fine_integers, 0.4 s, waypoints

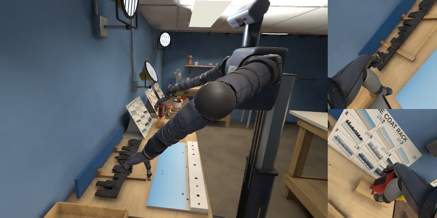R 517 -648 166, 1 -7 -100, 100 1 1, 65, tips 15 7 124, 21 87 125, 4 86 125, -13 87 121, -27 88 109. L 522 239 123, 0 0 -100, -94 34 0, 84, tips 15 3 124, 21 -96 125, 4 -96 125, -13 -97 122, -28 -97 106. Base. Camera 375 884 614, 7 -96 -27, -100 -8 4
51714,-64758,16603,21761,21921,-666,6471,1488,672,12415,2069,8652,12506,378,8635,12529,-1312,8737,12111,-2728,8761,10936,52158,23858,12347,-18018,25728,-29,8350,1469,260,12390,2101,-9617,12531,397,-9564,12521,-1281,-9651,12154,-2800,-9691,10621,0,0,0

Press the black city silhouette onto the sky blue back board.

51736,-64769,17086,21761,21922,-664,6432,1490,727,12427,2064,8674,12506,380,8631,12576,-1308,8718,12110,-2746,8867,10889,52164,23861,12356,-18018,25727,-31,8348,1477,341,12393,2098,-9626,12529,399,-9548,12521,-1278,-9686,12149,-2789,-9608,10633,1,-2,-5
